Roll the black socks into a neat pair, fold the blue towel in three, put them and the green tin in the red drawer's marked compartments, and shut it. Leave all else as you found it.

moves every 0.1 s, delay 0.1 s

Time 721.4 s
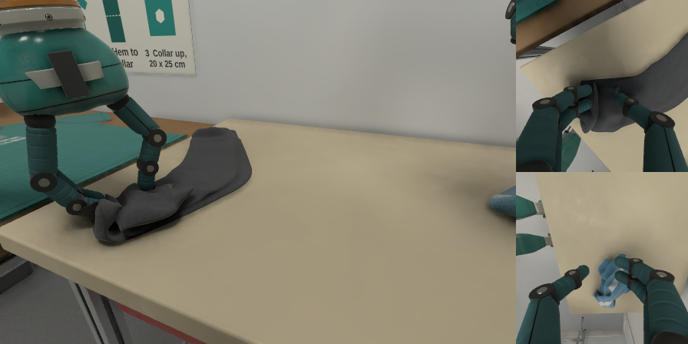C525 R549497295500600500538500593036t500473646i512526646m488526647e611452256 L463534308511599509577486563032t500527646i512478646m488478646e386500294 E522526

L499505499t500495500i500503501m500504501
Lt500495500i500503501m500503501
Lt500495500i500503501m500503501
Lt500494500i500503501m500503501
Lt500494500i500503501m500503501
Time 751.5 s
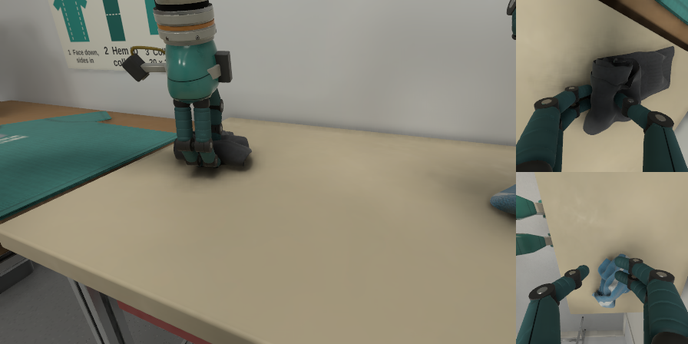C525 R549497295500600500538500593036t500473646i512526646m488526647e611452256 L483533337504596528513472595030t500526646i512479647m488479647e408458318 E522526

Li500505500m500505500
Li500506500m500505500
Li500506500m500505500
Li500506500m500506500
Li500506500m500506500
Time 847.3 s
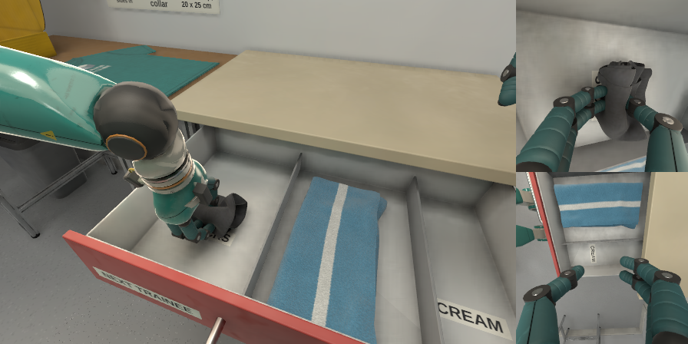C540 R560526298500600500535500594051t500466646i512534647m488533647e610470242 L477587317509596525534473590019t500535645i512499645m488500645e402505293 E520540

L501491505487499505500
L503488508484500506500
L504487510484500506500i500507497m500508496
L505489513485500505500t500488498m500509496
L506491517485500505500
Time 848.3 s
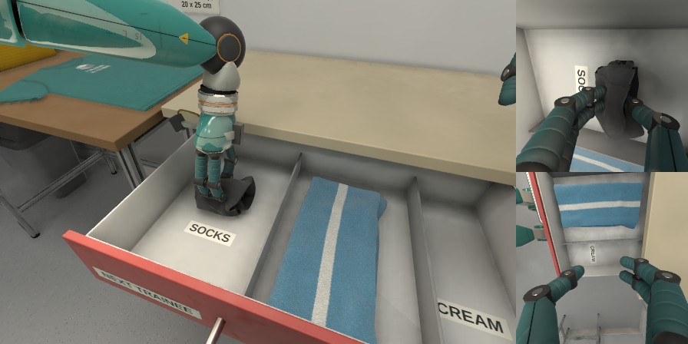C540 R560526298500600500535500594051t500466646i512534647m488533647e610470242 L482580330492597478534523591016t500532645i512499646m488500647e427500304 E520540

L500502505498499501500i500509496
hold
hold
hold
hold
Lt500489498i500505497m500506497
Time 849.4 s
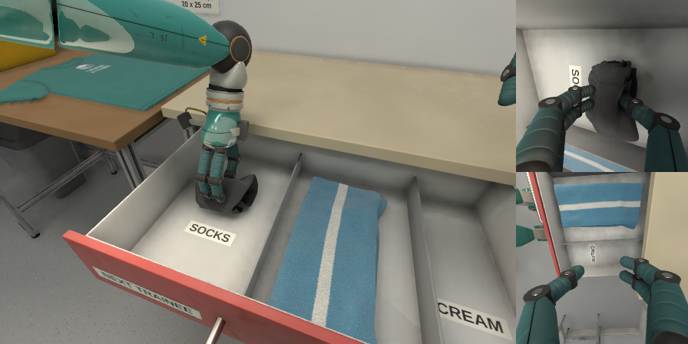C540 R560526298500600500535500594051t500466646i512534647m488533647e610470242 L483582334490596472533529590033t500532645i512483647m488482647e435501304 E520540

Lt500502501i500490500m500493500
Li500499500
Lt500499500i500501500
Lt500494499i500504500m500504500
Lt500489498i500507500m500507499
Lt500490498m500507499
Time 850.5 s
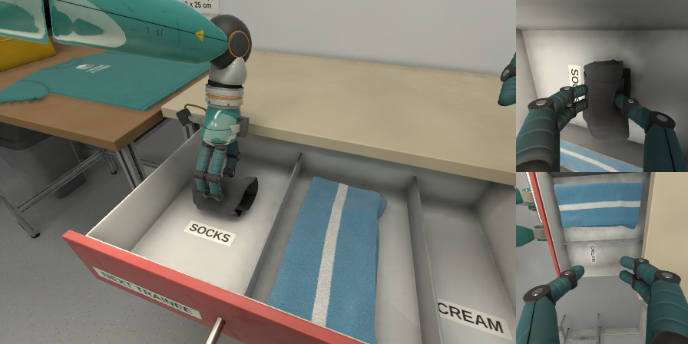C540 R560526298500600500535500594051t500466646i512534647m488533647e610470242 L483579335491597476533525591034t500525644i512473646m488474646e434500305 E520540

L498470498513500495500
L494464496513500495500t500506501i500497501m500496501
L487458497509500496500t500509501i500494501m500493501
L482455499506500498500i500494500
L478455502505500500500t500505500
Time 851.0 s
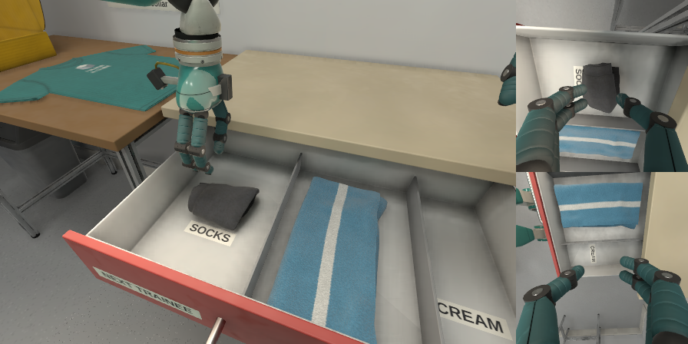C540 R560526298500600500535500594051t500466646i512534647m488533647e610470242 L479560334499600497534503594044t500531646i512470647m488470647e415490305 E520540

L475457505505500503500
L473459508506500505500
L471461510506500506500
L470462511505500506500
L470461511505500506500
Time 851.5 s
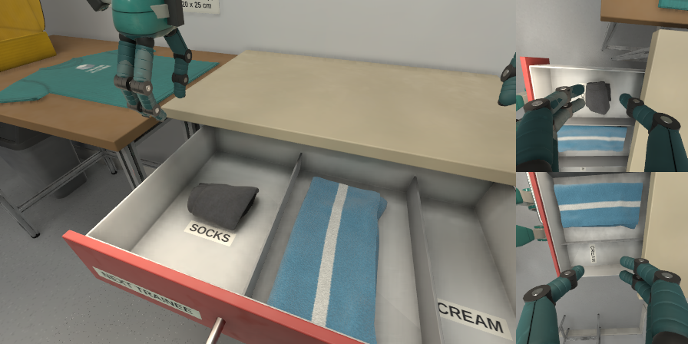C540 R560526298500600500535500594051t500466646i512534647m488533647e610470242 L465537338492599509534494594050t500534646i512467646m488468647e402476304 E520540

L470461510505500506500e485473493
L477470508504499505500
L490486504
L498498501
hold
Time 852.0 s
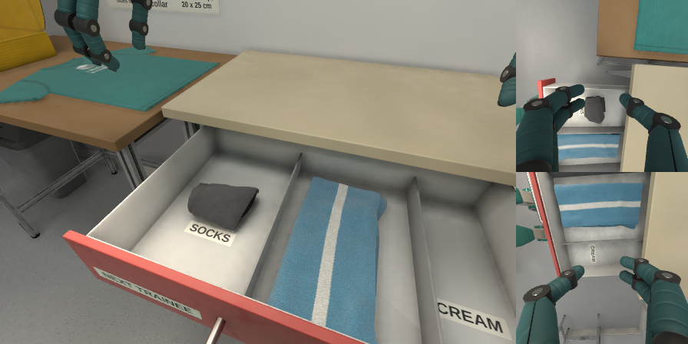C540 R560526298500600500535500594051t500466646i512534647m488533647e610470242 L454523342485598516534490593050t500534646i512467646m488468647e395465301 E520540

hold
hold
hold
B501502500
B501503500
B501505500
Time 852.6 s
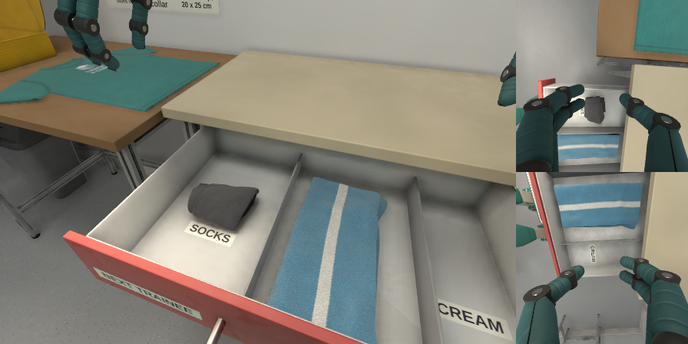C540 R560526298500600500535500594051t500466646i512534647m488533647e610470242 L454523342485598516534490593050t500534646i512467646m488468647e395465301 E520540

B502507500
B503508500
B503509501
B504511501
B504513501
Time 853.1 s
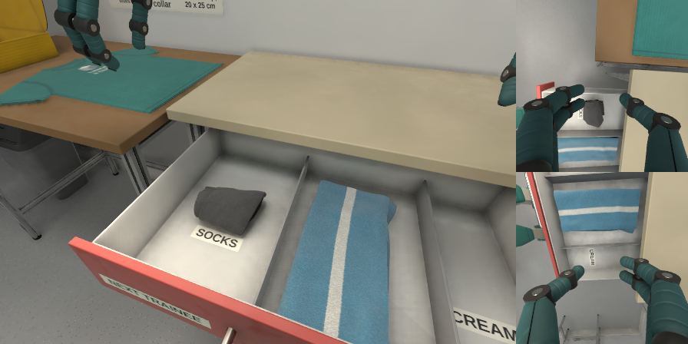C540 R560526298500600500535500594051t500466646i512534647m488533647e611470242 L454523342485598515534491593050t500534646i512467646m488468647e396465300 E520540

B505515500
B505516500
B506517501
B506519501
B506520501
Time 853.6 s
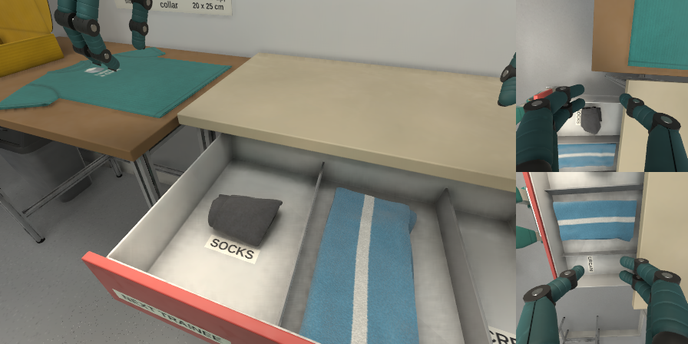C540 R560526298500600500535500594051t500466646i512534647m488533647e611470242 L454523342485598516534491593050t500534646i512467646m488468647e396465300 E520540

B507522501
B508523501
B508524501
B508525501
B508527501
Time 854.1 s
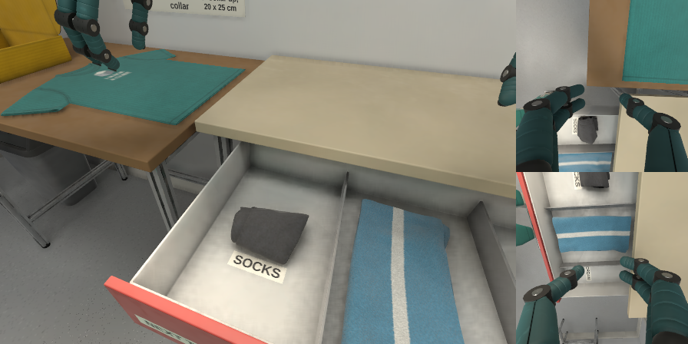C540 R560526298500600500535500594051t500466646i512534647m488533647e611470241 L454523342485598515534491593050t500534646i512467646m488468647e397465300 E520540

B509528501
B510529501
B510531501
B510532501
B510533501
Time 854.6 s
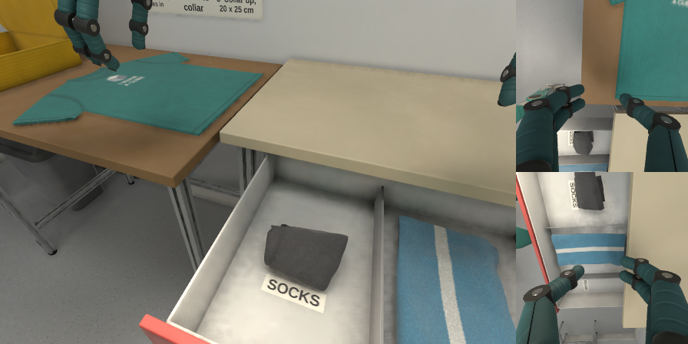C540 R560526298500600500535500594051t500466646i512534647m488533647e611470241 L454523342485598515534491593050t500534646i512467646m488468647e397465299 E520540

B511533501
B511534502
B511535502
B512536501
B512537501
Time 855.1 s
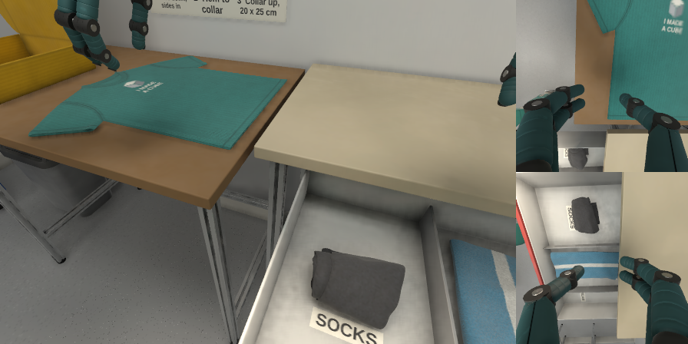C540 R560526298500600500535500594051t500466646i512534647m488533647e612470241 L454523342485598515534491593050t500534646i512467646m488468647e397465299 E520540

B512538502
B512538502
B513539501
B513539501
B513540502
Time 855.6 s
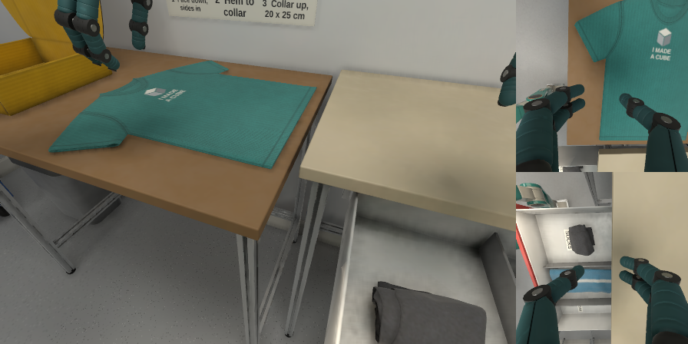C540 R560526298500600500535500594051t500466646i512534647m488533647e612470241 L454523342485598516534490593050t500534646i512467646m488468647e397465299 E520540

B513540502
B513541501
B513541501
B513541502
B513541502
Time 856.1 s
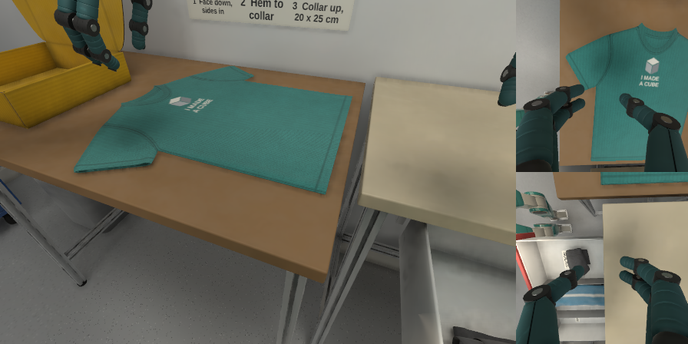C540 R560526298500600500535500594051t500466646i512534647m488533647e612470241 L454523342485598515534491593050t500534646i512467646m488468647e397465299 E520540

B513541502
B513541501
B513541501
B513541502
B513541502
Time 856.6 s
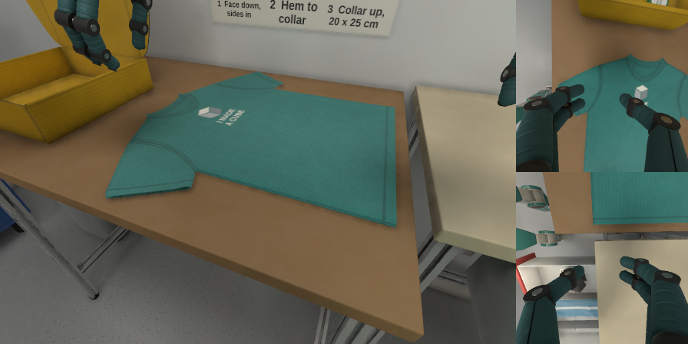C540 R560526298500600500535500594051t500466646i512534647m488533647e612470241 L454523342485598515534491593050t500534646i512467646m488468647e397465299 E520540

B513541502
B513541501
B513540501
B513540502
B513539502
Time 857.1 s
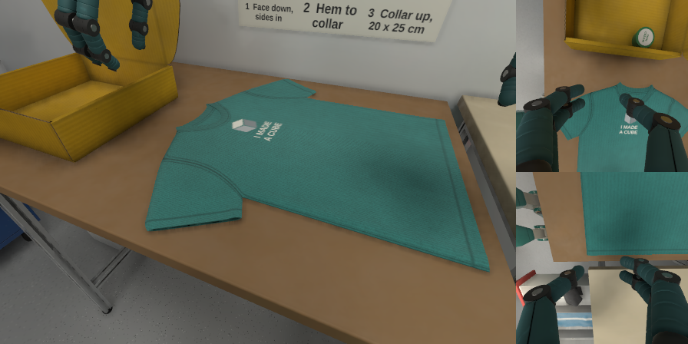C540 R560526298500600500535500594051t500466646i512534647m488533647e612470241 L454523342485598515534491593050t500534646i512467646m488468647e397465299 E520540

B513539502
B512538501
B512537501
B512537501
B512536502
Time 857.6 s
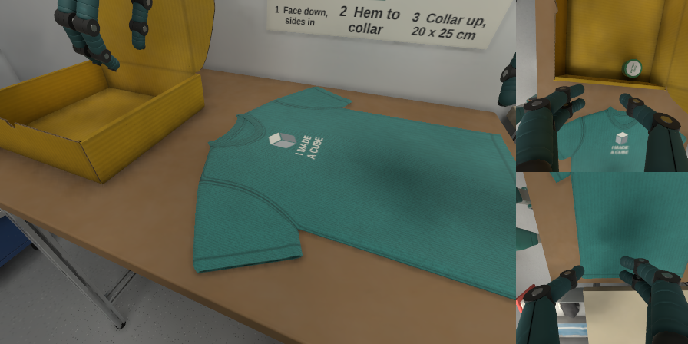C540 R560526298500600500535500594051t500466646i512534647m488533647e612470241 L454523342485598515534491593050t500534646i512467646m488468647e397465299 E520540

B511535502
B511534501
B511533501
B510532501
B510532501
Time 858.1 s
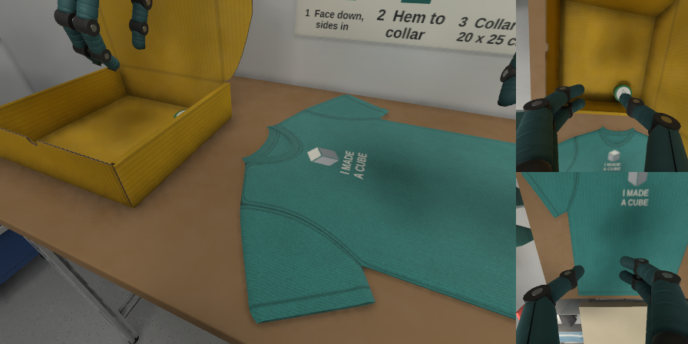C540 R560526298500600500535500594051t500466646i512534647m488533647e612470241 L454523342485598516534491593050t500534646i512467646m488468647e397465300 E520540

B510531501
B509529502
B509527502
B509526501
B508526500
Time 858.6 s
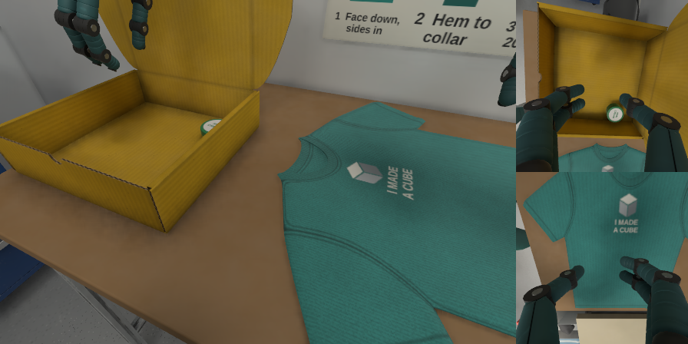C540 R560526298500600500535500594051t500466646i512534647m488533647e610470242 L454523342485598515534491593050t500534646i512467646m488468647e396465301 E520540

B507525501
B507523501
B507521501
B507520501
B506518501
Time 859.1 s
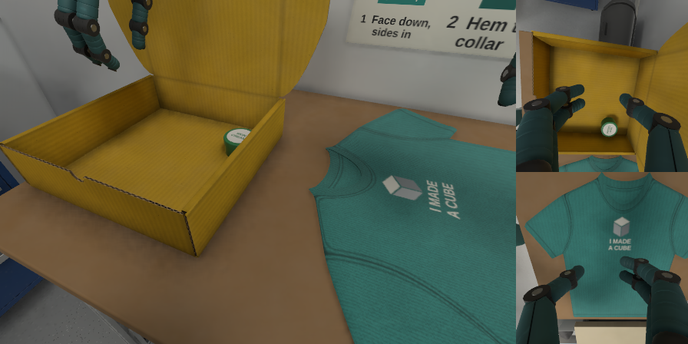C540 R560526298500600500535500594051t500466646i512534647m488533647e611470242 L454523342485598515534491593050t500534646i512467646m488468647e396465300 E520540

B506517500
B505516500
B504514501
B504512501
B504511500
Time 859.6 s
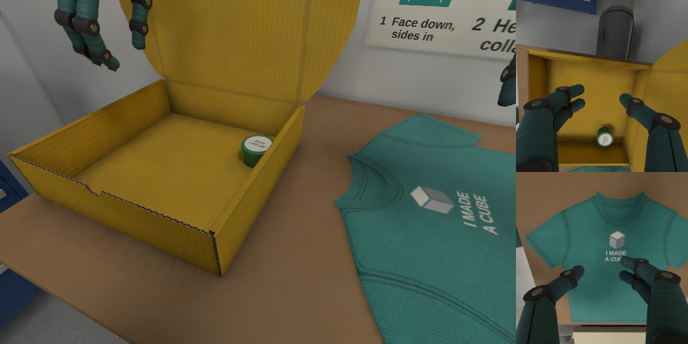C540 R560526298500600500535500594051t500466646i512534647m488533647e611470242 L454523342485598515534491593050t500534646i512467646m488468647e396465300 E520540

B503510500
B502508500
B502506501
B502504500
B501503500
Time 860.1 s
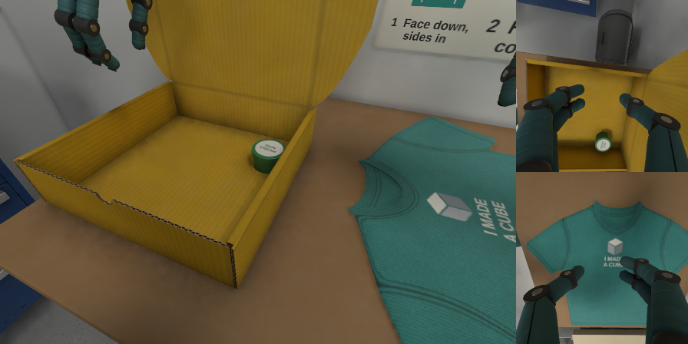C540 R560526298500600500535500594051t500466646i512534647m488533647e611470242 L454523342485598515534491593050t500534646i512467646m488468647e396465301 E520540

hold
hold
hold
hold
hold
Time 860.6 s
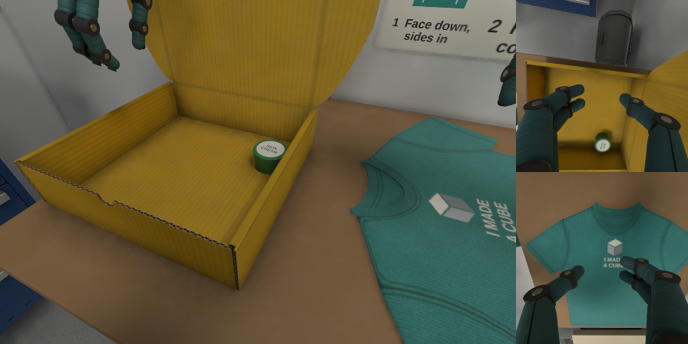C540 R560526298500600500535500594051t500466646i512534647m488533647e610470242 L454523342485598516534491593050t500534646i512467646m488468647e396465301 E520540

hold
L521506495497497494500t500502500i500498500m500497500
L542512491494495487500t500509500i500491500m500490500
L551514489493494485500
L551514489493494484500
L550514489493494484500
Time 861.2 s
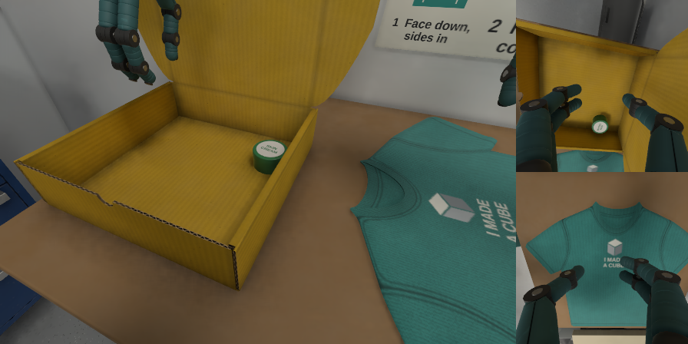C540 R560526298500600500535500594051t500466646i512534647m488533647e610470242 L468527339498600508527493596062t500540646i512461647m488461647e401470304 E520540

L550514489494494484500
L550514489494494484500
L546514490494494486500
L529508494496496491500
L510503498
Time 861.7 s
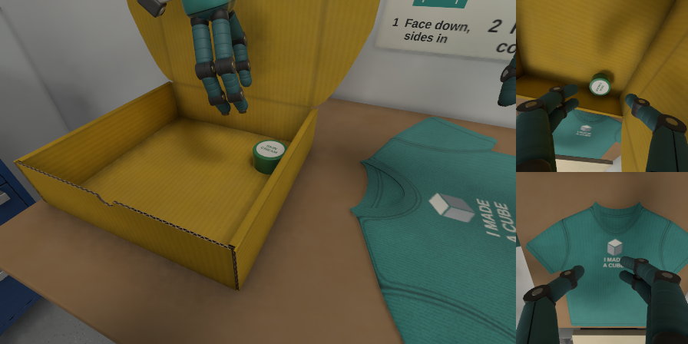C540 R560526298500600500535500594051t500466646i512534647m488533647e610470242 L496535333526596497515499599068t500543646i512458646m488458647e411481306 E520540

hold
hold
L503516499
L506530498
L507535498
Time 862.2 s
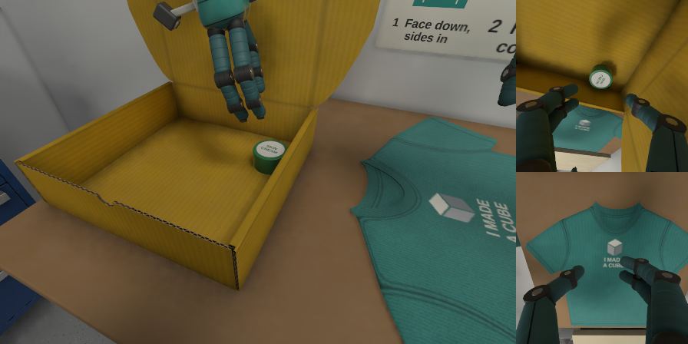C540 R560526298500600500535500594051t500466646i512534647m488533647e610470242 L499538332529596496514500599068t500543646i512458646m488458647e413484306 E520540

L508531499
L507528498
L507524498
L506521499
L505520499
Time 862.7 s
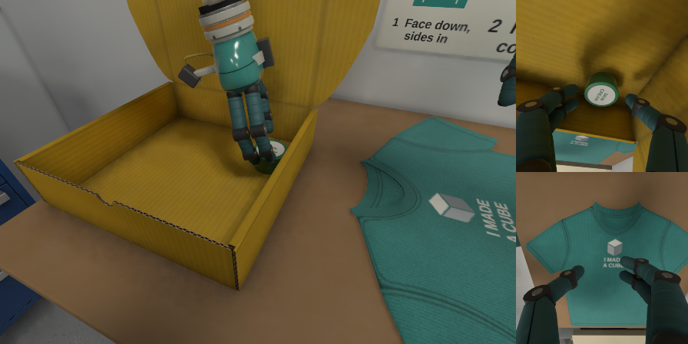C540 R560526298500600500535500594051t500466646i512534647m488533647e610470242 L503554331529596496514500599068t500543646i512458646m488458647e417492305 E520540

L504512499
hold
hold
hold
Lt500492500i500508500m500508500
Lt500488500i500512500m500512500
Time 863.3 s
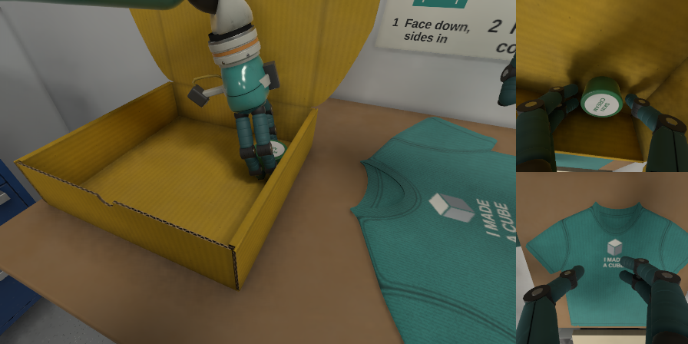C540 R560526298500600500535500594051t500466646i512534647m488533647e610470242 L505559331529596496514500599068t500543646i512458646m488458647e419495305 E520540

Lt500488500i500512500m500512500
Lt500497500i500502500m500502500
Lt500494498i500504499m500504499
Lt500487496i500509498m500509498
Lt500483495i500513497m500512497
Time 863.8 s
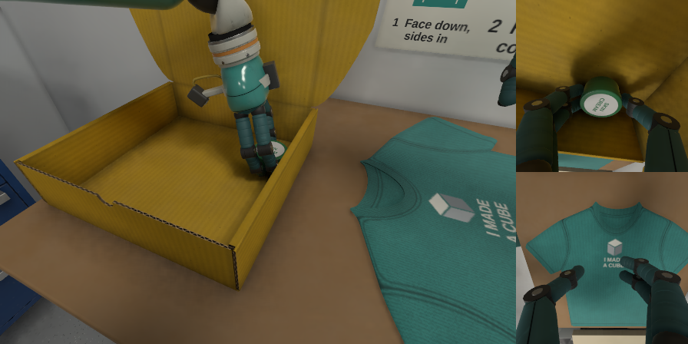C540 R560526298500600500535500594051t500466646i512534647m488533647e610470242 L505559331529596496514500599051t500534646i512466647m488466647e419495305 E520540

hold
Lt500483496i500516497m500515497
hold
Li500515497
Lm500514497
hold
L499491501
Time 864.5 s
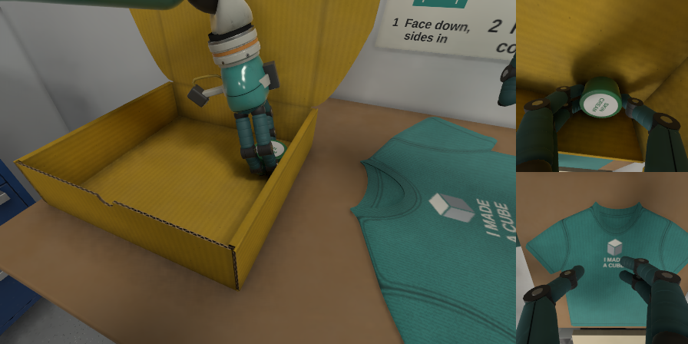C540 R560526298500600500535500594051t500466646i512534647m488533647e610470242 L505559331529596496514500599048t500532645i512468646m488468646e419495305 E520540

L497476501
L497464501
L499460499
L504461494
L512463487
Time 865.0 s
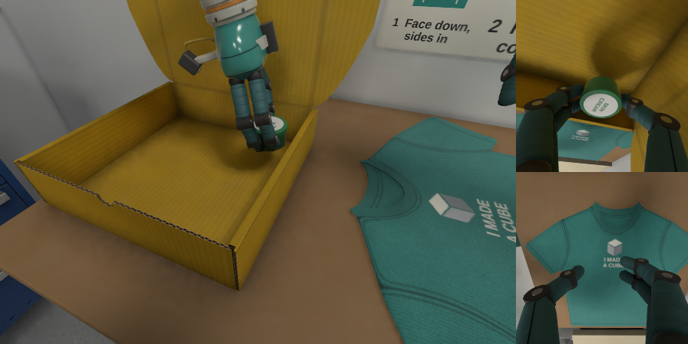C540 R560526298500600500535500594051t500466646i512534647m488533647e610470242 L504548331529596496514500599048t500532645i512468646m488468646e417489306 E520540

L519470481500502500500
L524477476500505500500
L524484475499509500500
L521489478499513500500
L519491479500515500500
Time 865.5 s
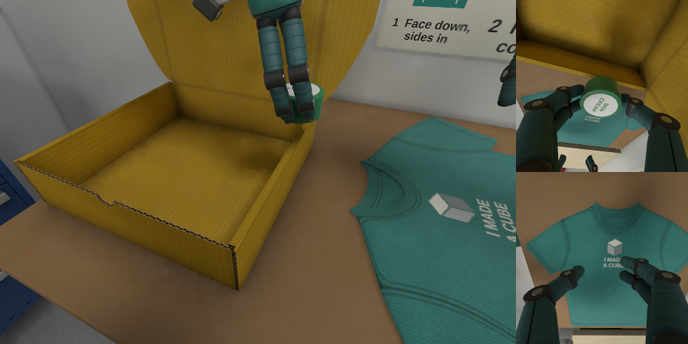C540 R560526298500600500535500594051t500466646i512534647m488533647e610470242 L512532322529596495519499598048t500532645i512468646m488468646e423483309 E520540

L519492479500516500500
L515494483500513500500
L507498492
hold
L500500500499500499500
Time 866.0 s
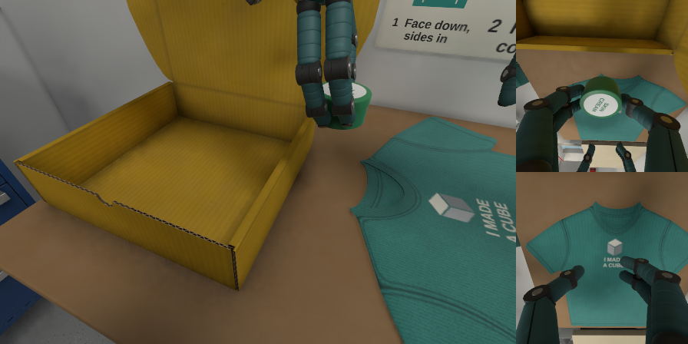C540 R560526298500600500535500594051t500466646i512534647m488533647e610470242 L521528311526596488543500591048t500532645i512468646m488468646e432482310 E520540

hold
L500500500500500500500
B499499500
B497496500
B495493499
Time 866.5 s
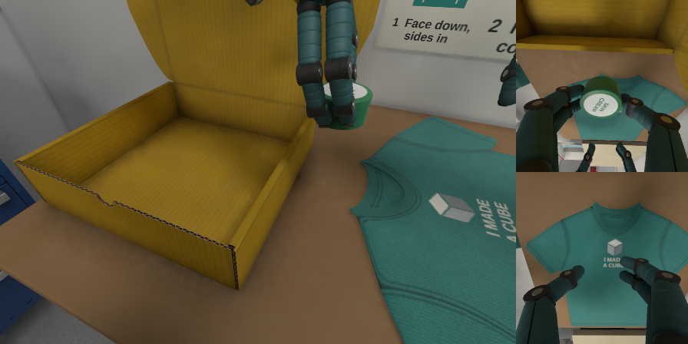C540 R560526298500600500535500594051t500466646i512534647m488533647e610470242 L521528311527595487543500590048t500532645i512468646m488468646e432482310 E520540

B492489498
B489485498
B486481497
B483477497
B481474496
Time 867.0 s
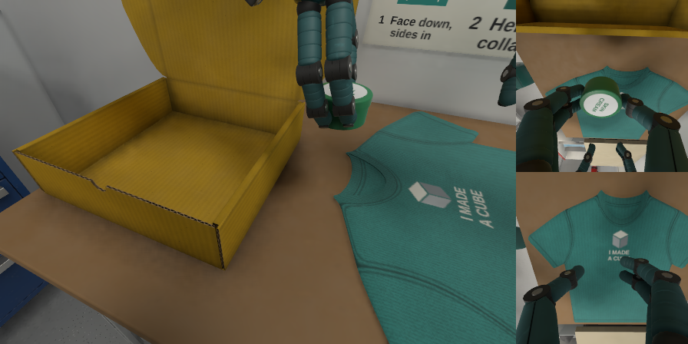C540 R560526298500600500535500594051t500466646i512534647m488533647e610470242 L521528311527595487543500590048t500532645i512468646m488468646e432482310 E520540

B479472496
B477469496
B475467496
B474465495
B473464495
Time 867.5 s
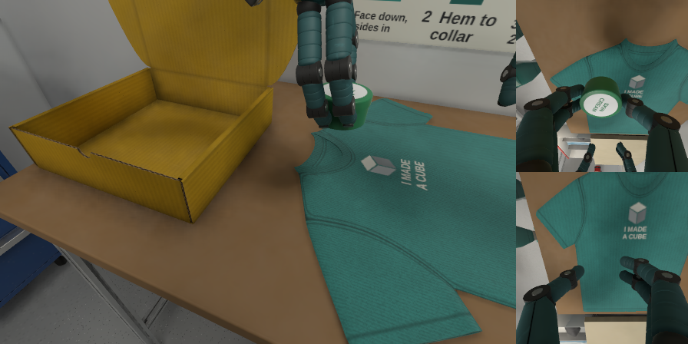C540 R560526298500600500535500594051t500466646i512534647m488533647e610470242 L521528311527595487543500590048t500532645i512468646m488468646e432482310 E520540

B472463495
B472462495
B472461494
B471462494
B471462495
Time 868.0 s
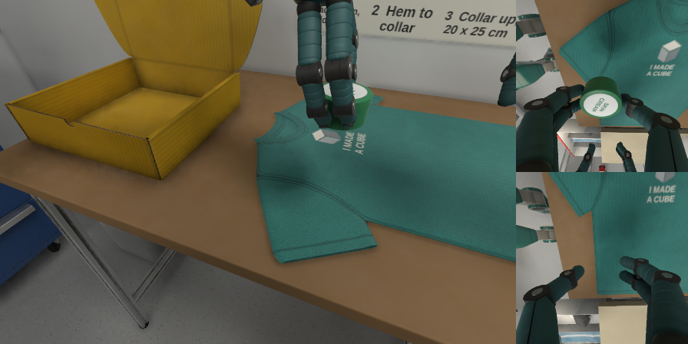C540 R560526298500600500535500594051t500466646i512534647m488533647e610470242 L521528311527595487543500590048t500532645i512468646m488468646e432482310 E520540

B473463495
B474464495
B475466495
B476468496
B478471496
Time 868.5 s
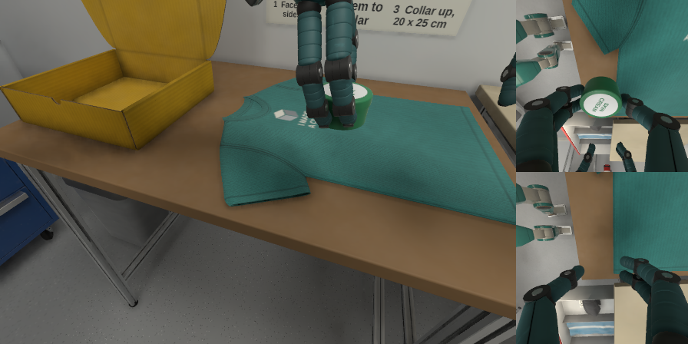C540 R560526298500600500535500594051t500466646i512534647m488533647e610470242 L521528311527595487543500590048t500532645i512468646m488468646e432482310 E520540

B480474496
B482476497
B485479498
B488483498
B490487498
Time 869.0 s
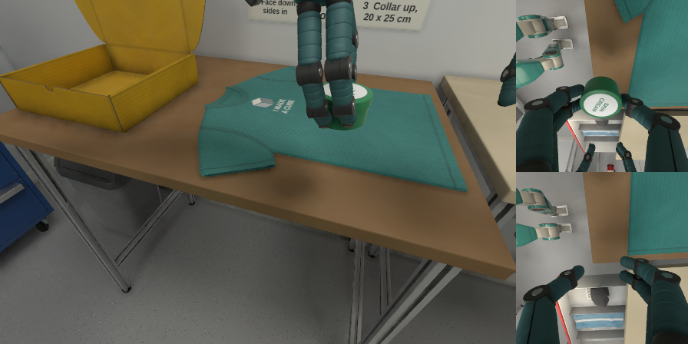C540 R560526298500600500535500594051t500466646i512534647m488533647e610470243 L521528311527596487543500590048t500532645i512468646m488468646e432482310 E520540

B493491498
B496495499
B499498500
B500498500
B500496500
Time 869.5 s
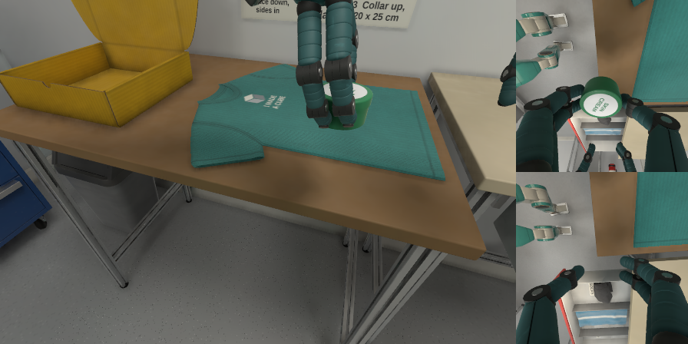C540 R560526298500600501535500594051t500466646i512534647m488533647e610470242 L521528311527596487543500590048t500532645i512468646m488468646e432482310 E520540

B499494500
B499492500
B499489500
B499487500
B498485500
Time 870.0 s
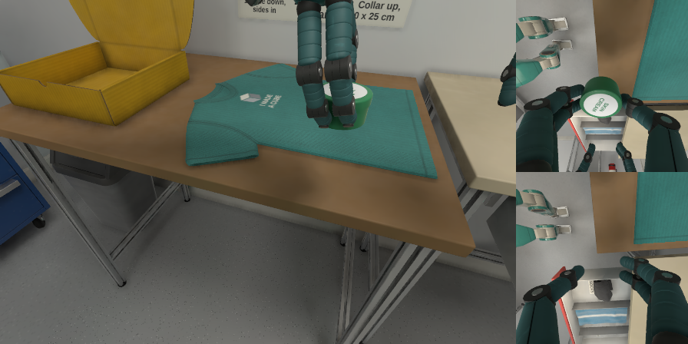C540 R560526298500600500535500594051t500466646i512534647m488533647e610470242 L521528311527595487543500590048t500532645i512468646m488468646e432482310 E520540

B498483500
B498481500
B498479500
B498478500
B498476500
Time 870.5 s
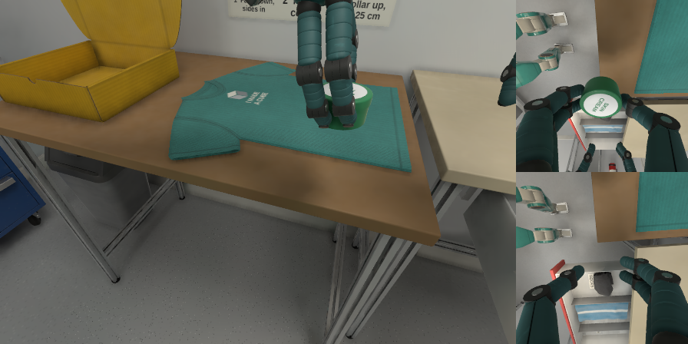C540 R560526298500600500535500594051t500466646i512534647m488533647e610470242 L521528311527595487543500590048t500532645i512468646m488468646e432482310 E520540

B498474500
B498472500
B498470500
B497469500
B497467500
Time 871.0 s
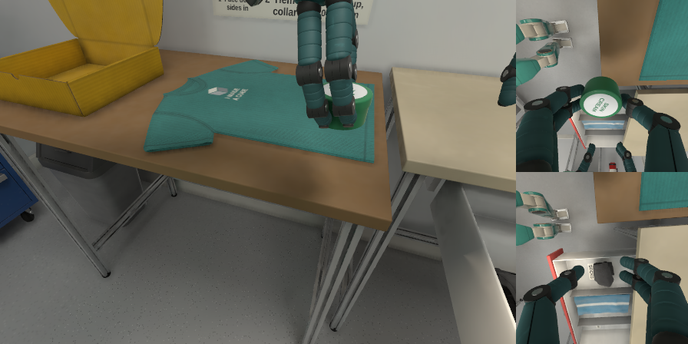C540 R560526298500600500535500594051t500466646i512534647m488533647e610470242 L521528311527595487543500590048t500532645i512468646m488468646e432482310 E520540

B497466500
B497465500
B497464500
B497463500
B497462500
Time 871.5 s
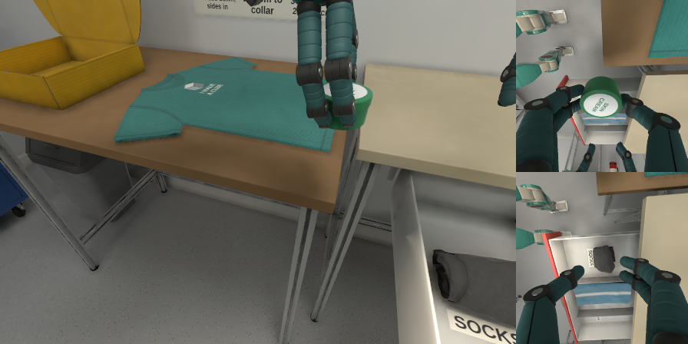C540 R560526298500600500535500594051t500466646i512534647m488533647e610470242 L521528311527595487543500590048t500532645i512468646m488468646e432482310 E520540

B497461500
B497461500
B496460500
B496460500
B496460500
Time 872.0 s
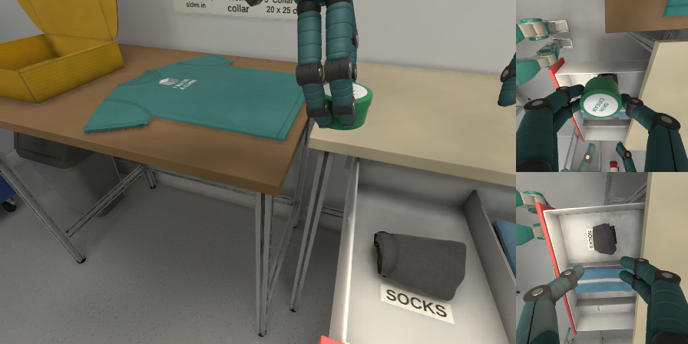C540 R560526298500600500535500594051t500466646i512534647m488533647e610470242 L521528311527595487543500590048t500532645i512468646m488468646e432482310 E520540

B497460500
B497459500
B497459500
B496460500
B496460500
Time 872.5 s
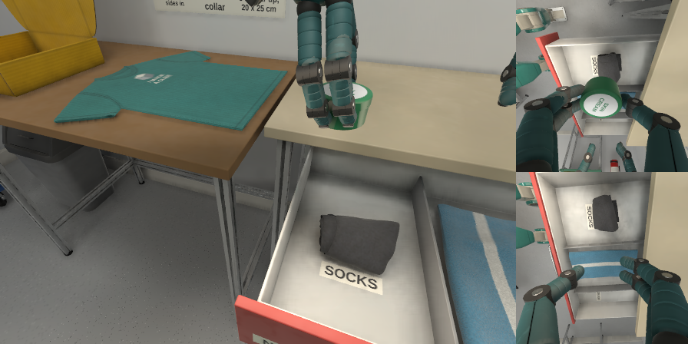C540 R560526298500600500535500594051t500466646i512534647m488533647e612470241 L521528311527595487543500590048t500532645i512468646m488468646e434482309 E520540

B497461500
B497461500
B497462500
B497463500
B497464500
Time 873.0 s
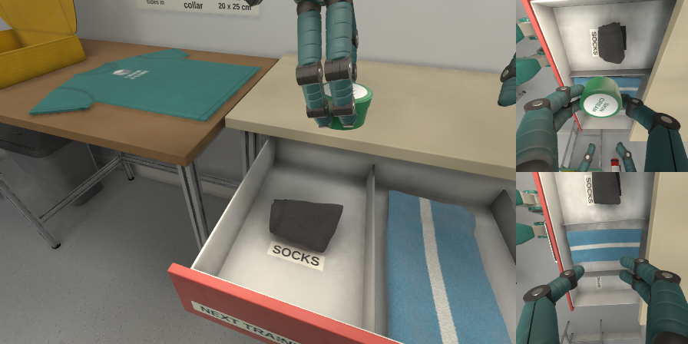C540 R560526298500600500535500594051t500466646i512534647m488533647e610470242 L521528311527595487543500590048t500532645i512468646m488468646e432482310 E520540

B497465501
B497466501
B497468500
B497469499
B497471500
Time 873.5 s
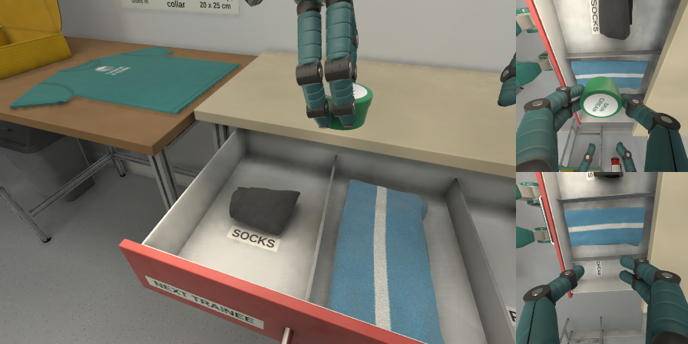C540 R560526298500600500535500594051t500466646i512534647m488533647e610470242 L521528311527595487543500590048t500532645i512468646m488468646e432482310 E520540

B498472500
B498474500
B498476500
B498477500
B498479500
